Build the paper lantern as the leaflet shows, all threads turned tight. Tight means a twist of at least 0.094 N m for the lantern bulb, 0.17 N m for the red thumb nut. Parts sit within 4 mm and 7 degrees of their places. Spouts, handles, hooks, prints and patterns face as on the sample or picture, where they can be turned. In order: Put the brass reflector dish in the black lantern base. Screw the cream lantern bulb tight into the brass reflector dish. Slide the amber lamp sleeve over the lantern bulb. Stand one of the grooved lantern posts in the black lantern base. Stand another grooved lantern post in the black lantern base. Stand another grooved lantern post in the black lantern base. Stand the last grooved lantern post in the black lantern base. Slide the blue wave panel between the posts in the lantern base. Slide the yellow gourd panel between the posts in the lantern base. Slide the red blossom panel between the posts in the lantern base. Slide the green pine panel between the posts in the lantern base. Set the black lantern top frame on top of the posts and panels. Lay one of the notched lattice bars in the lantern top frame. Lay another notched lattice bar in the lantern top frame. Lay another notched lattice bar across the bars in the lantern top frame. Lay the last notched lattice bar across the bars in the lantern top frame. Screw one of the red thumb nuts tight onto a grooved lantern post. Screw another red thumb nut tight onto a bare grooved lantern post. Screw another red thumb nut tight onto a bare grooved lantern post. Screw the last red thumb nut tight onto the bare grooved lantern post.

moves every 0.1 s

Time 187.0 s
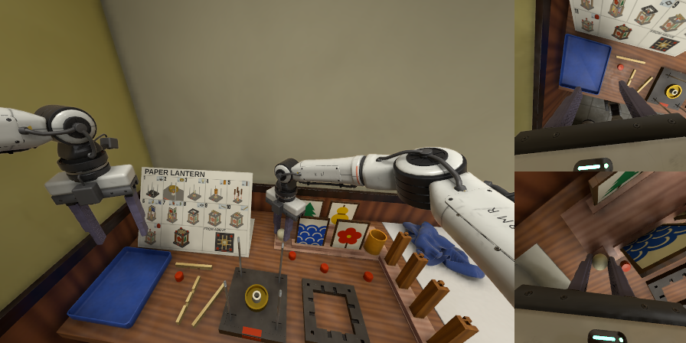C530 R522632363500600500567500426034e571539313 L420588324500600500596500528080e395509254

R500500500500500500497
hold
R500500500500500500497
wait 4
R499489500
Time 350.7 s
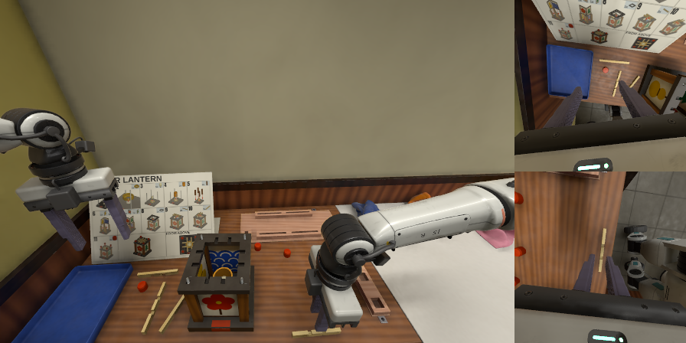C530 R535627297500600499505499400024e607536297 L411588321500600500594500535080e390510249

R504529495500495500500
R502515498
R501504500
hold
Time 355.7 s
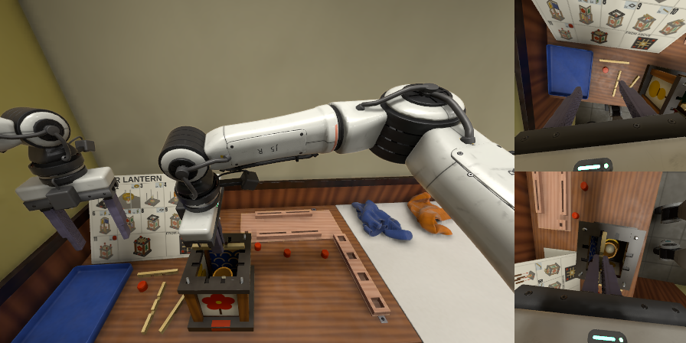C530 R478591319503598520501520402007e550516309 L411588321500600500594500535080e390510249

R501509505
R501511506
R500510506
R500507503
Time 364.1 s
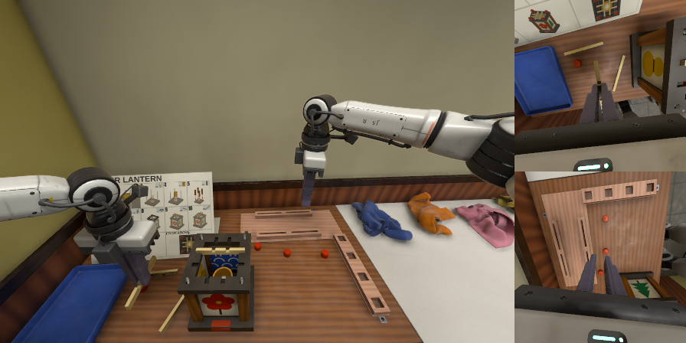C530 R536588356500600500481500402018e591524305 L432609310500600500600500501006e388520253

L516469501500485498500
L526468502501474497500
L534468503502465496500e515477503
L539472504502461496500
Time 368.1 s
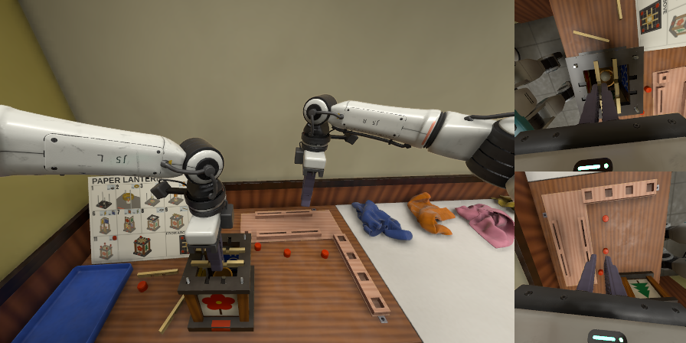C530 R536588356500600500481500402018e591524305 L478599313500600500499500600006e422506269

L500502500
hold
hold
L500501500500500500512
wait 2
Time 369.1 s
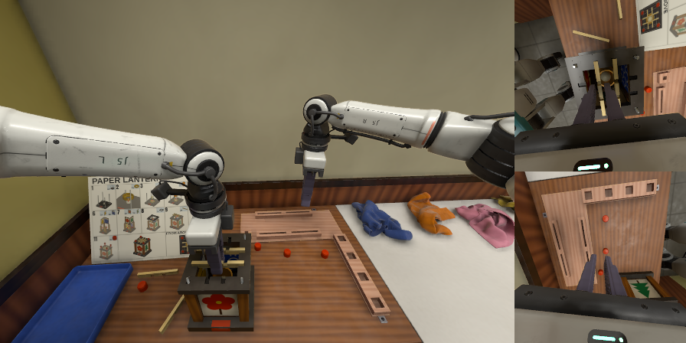C530 R536588356500600500481500402018e591524305 L478599312500600500499500600018e422506269

L496475500499498500500e498487492
L482477500497487500500
L467486501494475499500
R499500501 L458496501493467498500
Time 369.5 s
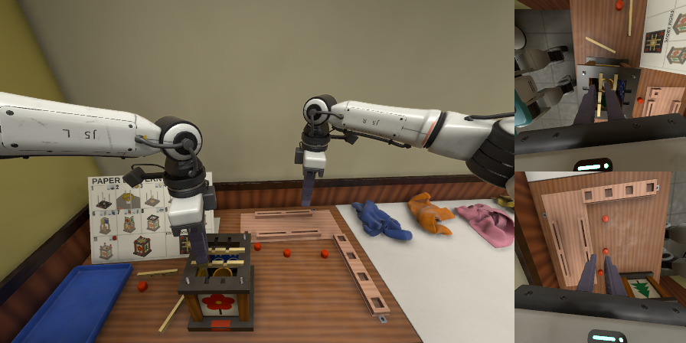C530 R536588356500600500481500402018e591524305 L467590313502600494472506596018e417502265

L453502501492463497500
L453503501492462496500
L454504501493463495500
L458507502494463494500e466514484
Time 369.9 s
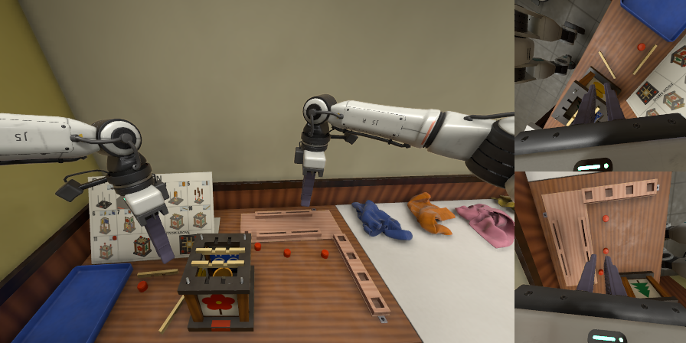C530 R536588356500600500481500402018e591524305 L447592313515598488425519564018e403505259

L463513502495464494500e467518484
L475525500497475496500e473524489
L488538498499487498500e483525497
L501545497500494499500
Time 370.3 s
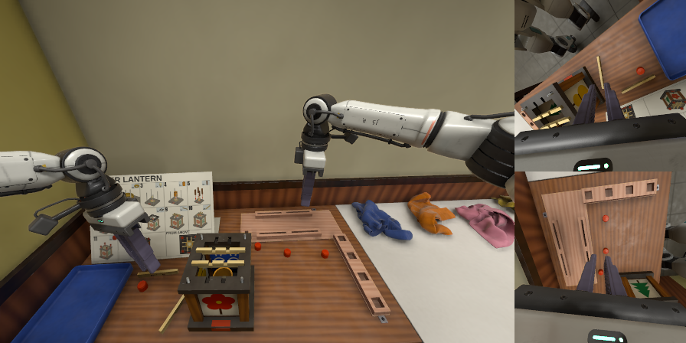C530 R536588356500600500481500402018e591524305 L438605313525596491410527534018e392515254

L509548496
L512550495e502526512
L513548495e502529511
L511540496
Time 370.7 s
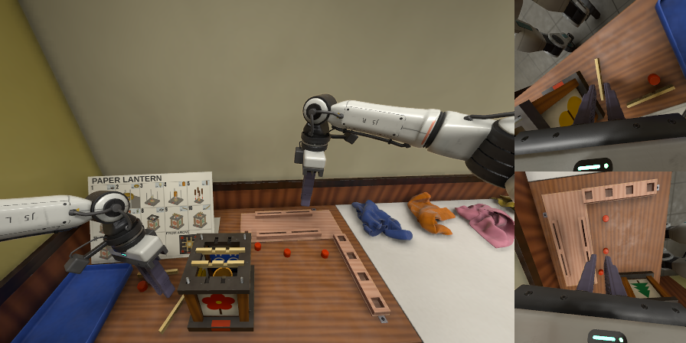C530 R536588356500600500481500402018e591524305 L443626311525596490410527534018e392526259

L508531497
L505517499
hold
hold
hold
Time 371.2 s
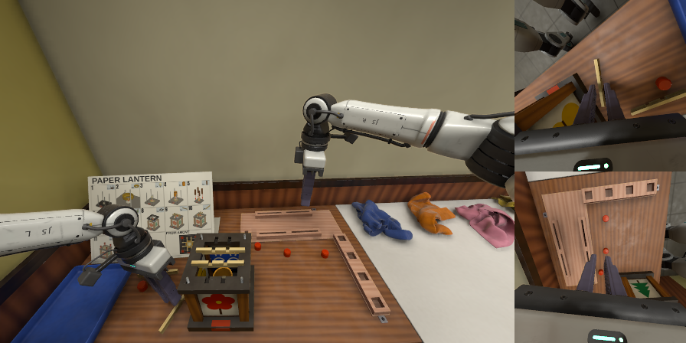C530 R536588356500600500481500402018e591524305 L445632310525596491410527534018e393531261

hold
L501508499
L503515498
L504517498
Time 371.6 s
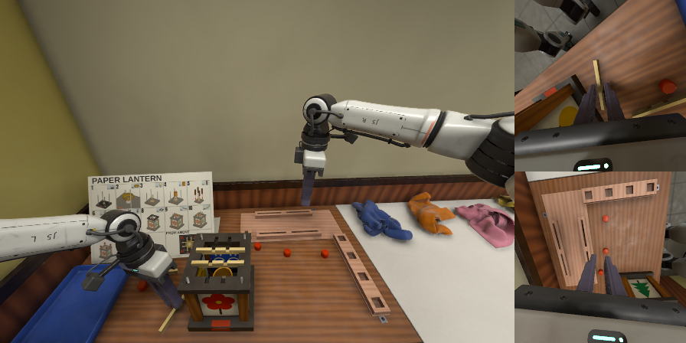C530 R536588356500600500481500402018e591524305 L446637310525596491410527534018e394533262

L504515498
L503509499
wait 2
L500500500500500500492
hold
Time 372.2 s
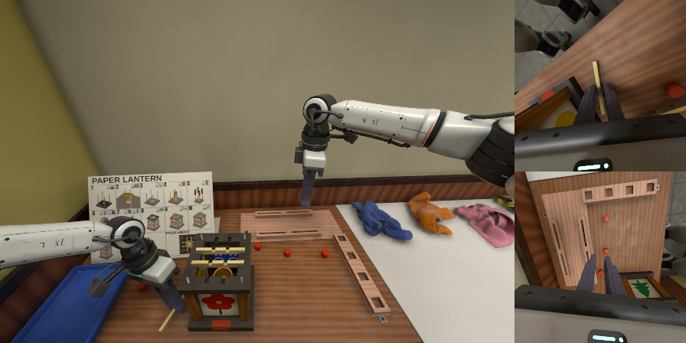C530 R536588356500600500481500402018e591524305 L447640309525596491410527534018e394535263

hold
hold
L500500500500500500496
hold
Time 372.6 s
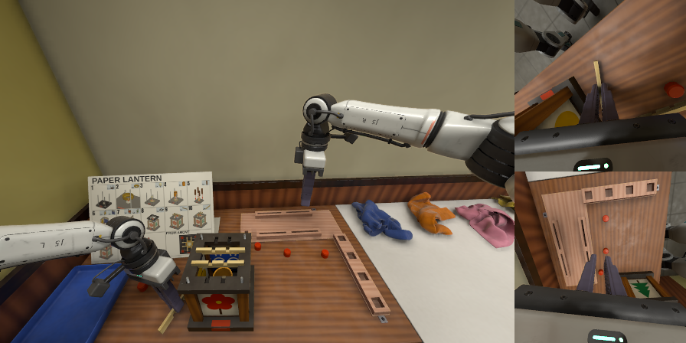C530 R536588356500600500481500402018e591524305 L447640309525596491410527534007e394535263

L500500500500500500497
hold
hold
hold
L497488501
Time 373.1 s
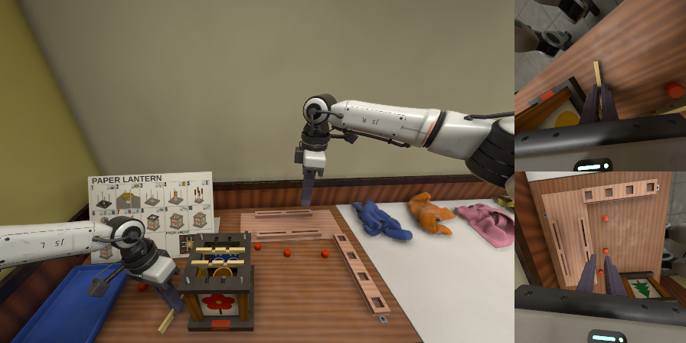C530 R536588356500600500481500402018e591524305 L447640309525596491410527534006e394535263

L493476502
L492471503
L492470503
L493470503
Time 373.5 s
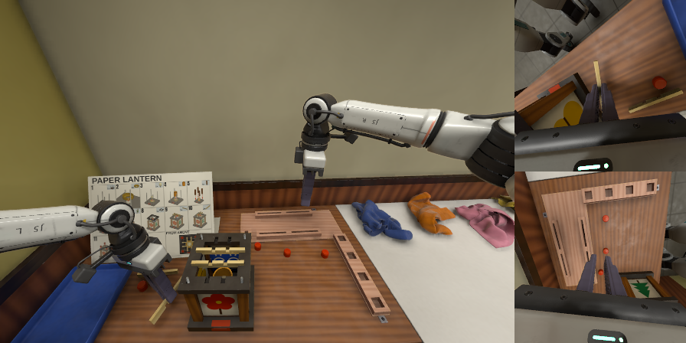C530 R536588356500600500481500402018e591524305 L443628311525596491410527534006e392529259

L493470503
L492471503
L492471503e499485495
L493470503
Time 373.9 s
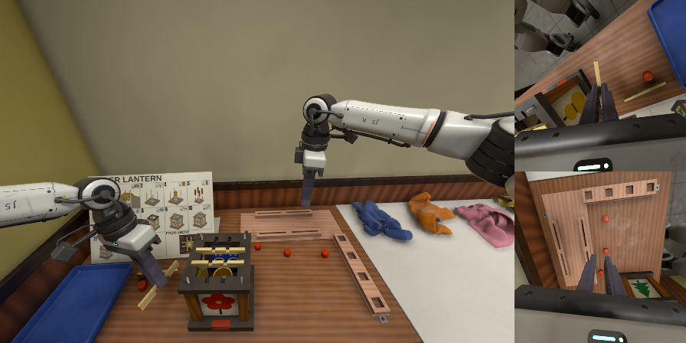C530 R536588356500600500481500402018e591524305 L440615312525596491410527534006e390523256

L493470503
L493471503
L495471503
L502470504500499501500
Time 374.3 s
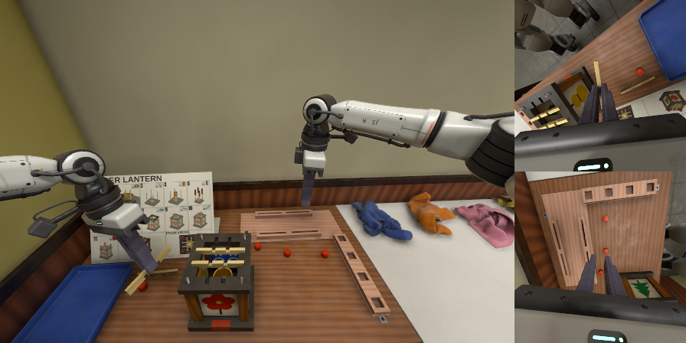C530 R536588356500600500481500402018e591524305 L437601313525596491410527534006e390518253

L510472504500497503500
L526477504501492506500
L540482504502488508500e528473511
L547487504503486510500
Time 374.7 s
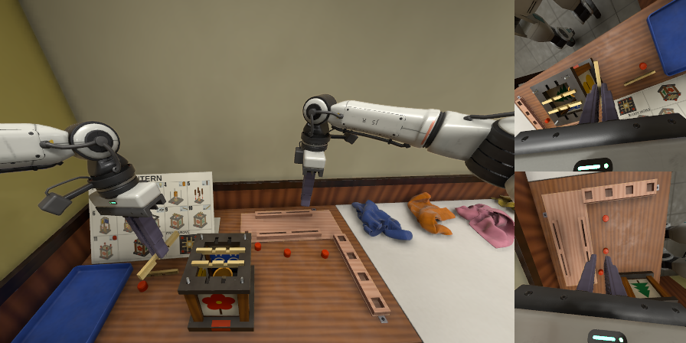C530 R536588356500600500481500402018e591524305 L448591315518598495405519524006e397508256

L550490503502486510500
L551491503501486509500
L548493503501487509500
L535504502501491506500
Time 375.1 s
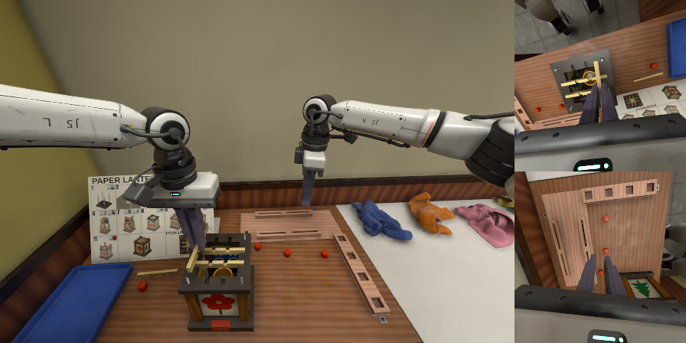C530 R536588356500600500481500402018e591524305 L470587317503600499400503504006e419499264

L520513501501495503500
L508511500
L502504500500499500500
hold
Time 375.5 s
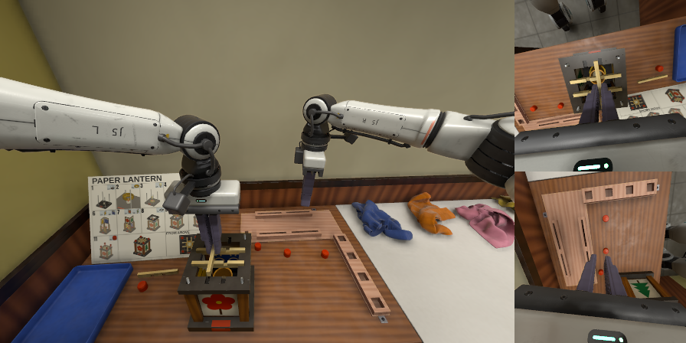C530 R536588356500600500481500402018e591524305 L475591317500600500400500499006e425500266

hold
L496506500
L493511500
L495510500
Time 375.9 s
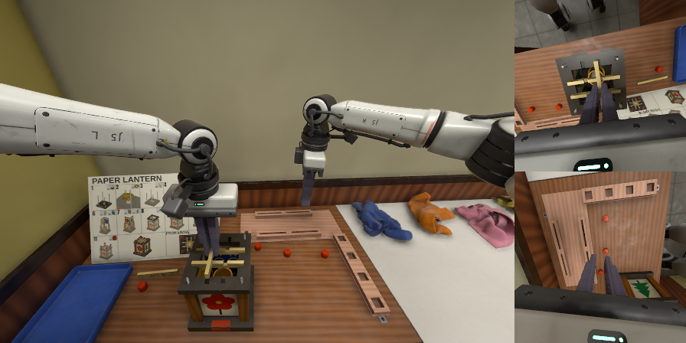C530 R536588356500600500481500402018e591524305 L474593317500600500400500498006e424501267

L498507500
L499505500
L500504500
hold
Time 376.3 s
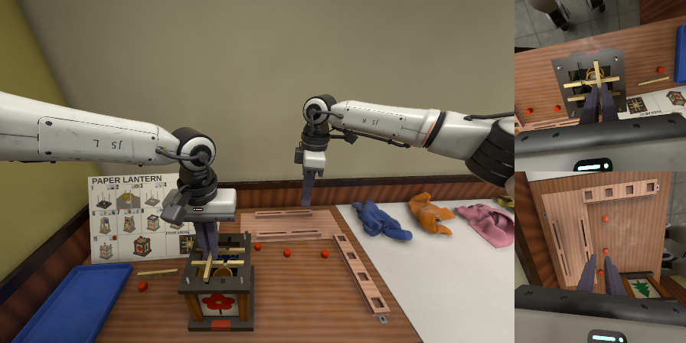C530 R536588356500600500481500402018e591524305 L473596317500600500400500499006e423502267

hold
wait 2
L500501501
L500502501499500498500
L500503500498500497500
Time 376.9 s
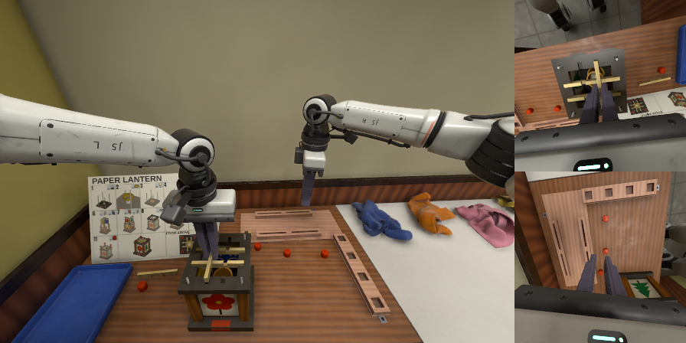C530 R536588356500600500481500402018e591524305 L473596317502600499400502499006e423503267

L500503500501500501500e505497500
L500503500503500505500
L500502500502500501500
L500502500499500496500
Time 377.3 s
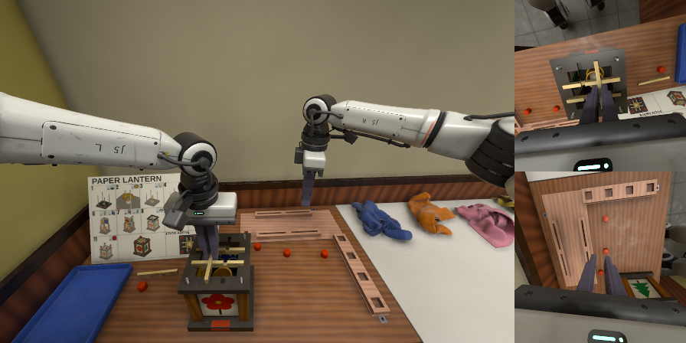C530 R536588356500600500481500402018e590524305 L473597317500600501400500499006e424502267

hold
L500501500500500501500
hold
L500500500500500501500
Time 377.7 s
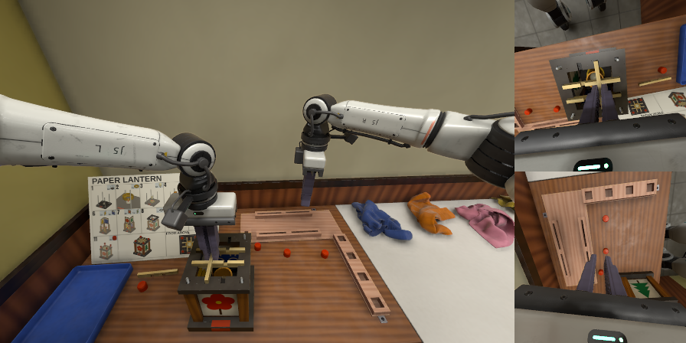C530 R536588356500600500481500402018e590524305 L473598317500600501400500499006e423502267

hold
hold
L501502500
L501504500
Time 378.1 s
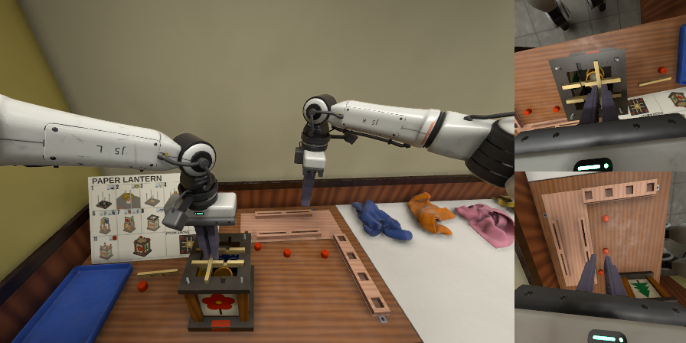C530 R536588356500600500481500402018e591524305 L473598317500600500400500498006e424503268

L500503500
hold
hold
L500501500500500500512
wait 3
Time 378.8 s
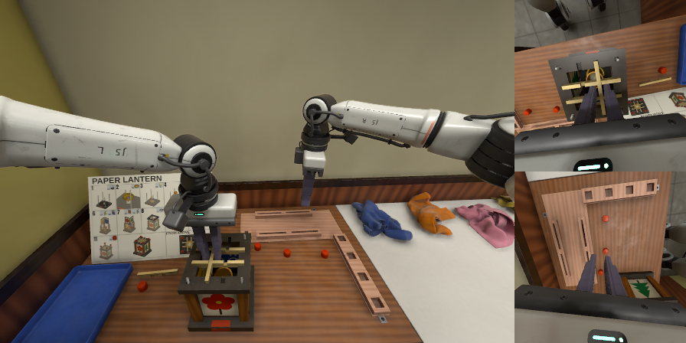C530 R536588356500600500481500402018e591524305 L473599317500600500400500498018e424503268

hold
hold
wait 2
L499486500
L496473501500502500505
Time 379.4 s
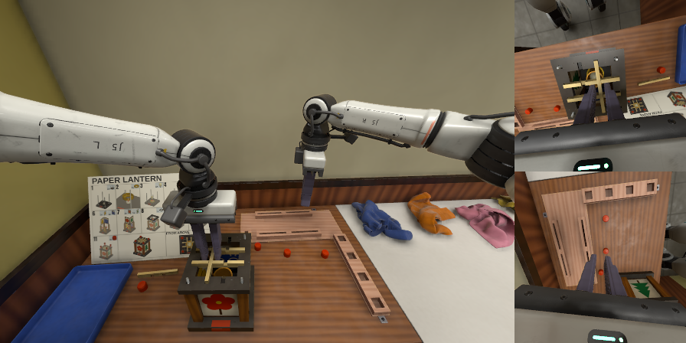C530 R536588356500600500481500402018e591524305 L473594317500600500400500499018e423502267

L483475506500514500500
L468486510499527500500
L458497513499535500500
L454506514500538500500
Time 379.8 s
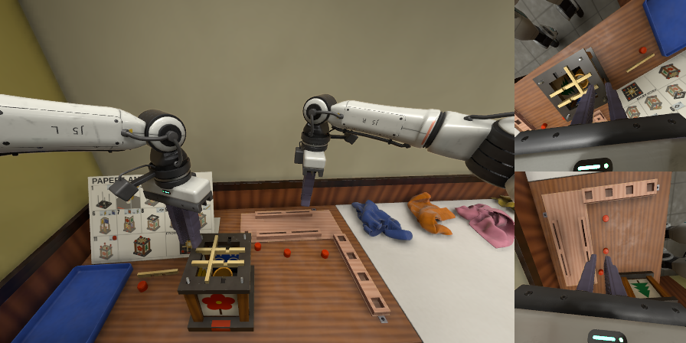C530 R536588356500600500481500402018e591524305 L458590322501600500409501541023e414504265

L456517513500537500500e476519498
L459528513500535501500
L463536512500531501500
L468540511500527500500
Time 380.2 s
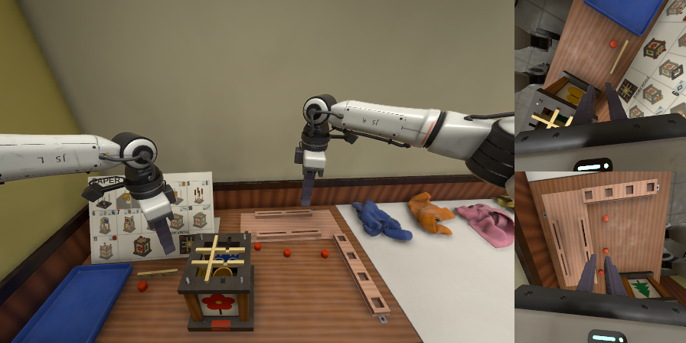C530 R536588356500600500481500402018e591524305 L441603327500600499440501580023e405514265

L471542509501525500500
L473544508501523500500
L474545508500522500500
L475544508500521500500
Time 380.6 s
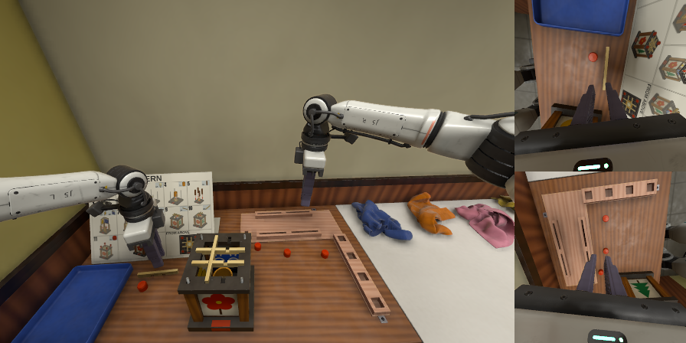C530 R536588356500600500481500402018e591524305 L428623331500600499471501596023e401528266

L479538507501518500500
L484529505501514501500
L491515503501508501500
hold
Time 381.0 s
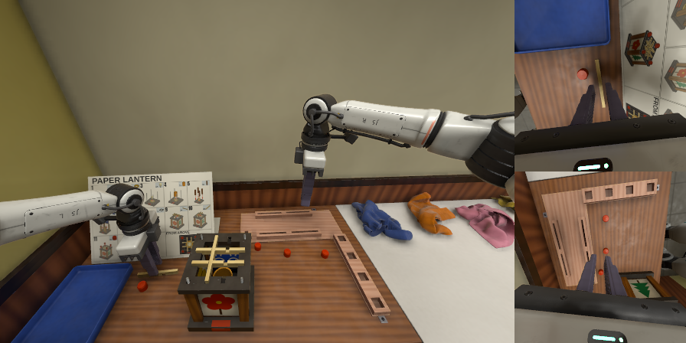C530 R536588356500600500481500402018e591524305 L423633332500600500488500599023e400537267

hold
L500500500500500500500
hold
hold
L500507500e502501501
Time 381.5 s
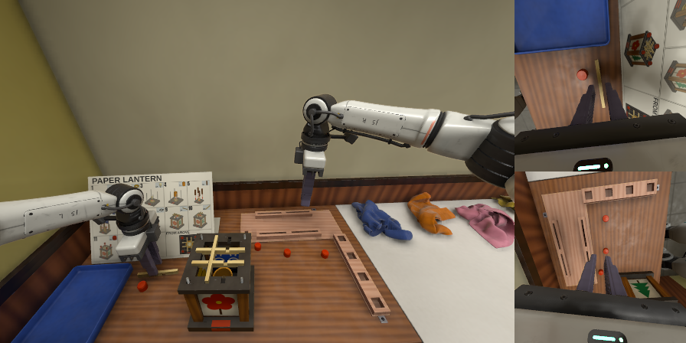C530 R536588356500600500481500402018e591524305 L422633332500600500488500599023e400537267

L500515500e505505504
L500518501e504508502
L500516500
L500509500
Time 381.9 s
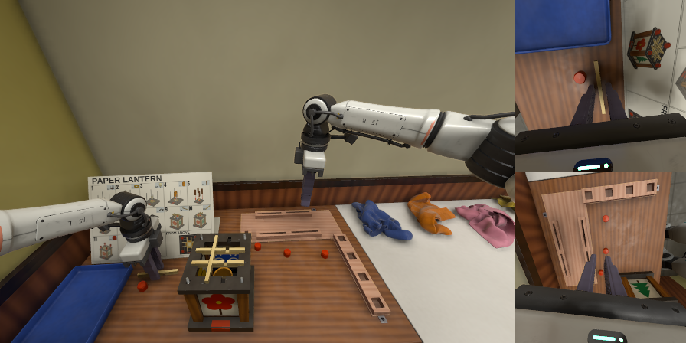C530 R536588356500600500481500402018e591524305 L422640333500600500488500599023e402540268

hold
L500500500
L500500500500500500492
hold
hold
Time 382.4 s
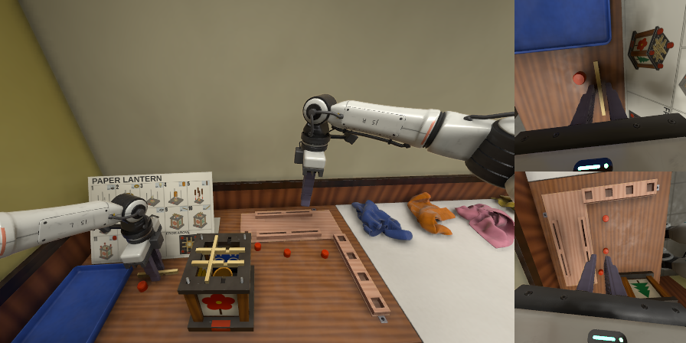C530 R536588356500600500481500402018e591524305 L422641333500600500489500599016e402541268

hold
L500500500500500500493
hold
L500500500500500500497
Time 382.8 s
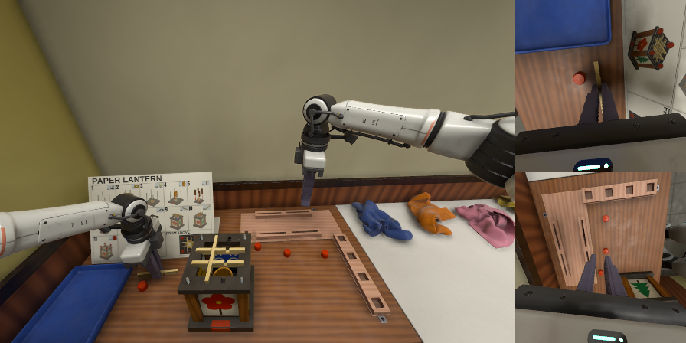C530 R536588356500600500481500402018e591524305 L422641333500600500489500599007e402541268

hold
hold
hold
L500489500
L500477500
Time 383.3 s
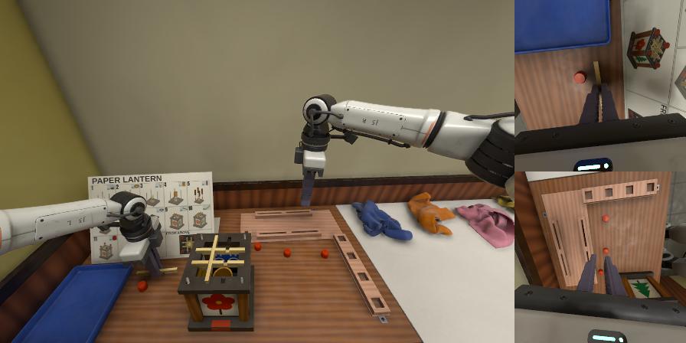C530 R536588356500600500481500402018e591524305 L422637333500600500488500599006e402539268

L500471500
L500471499
L500471500
L500471500
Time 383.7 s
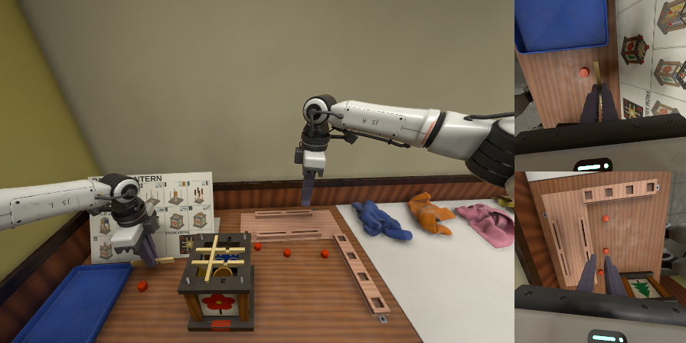C530 R536588356500600500481500402018e591524305 L422624333500600500489500599006e399532266

L501471500
L502471500
L506472498
L511472497500497500500
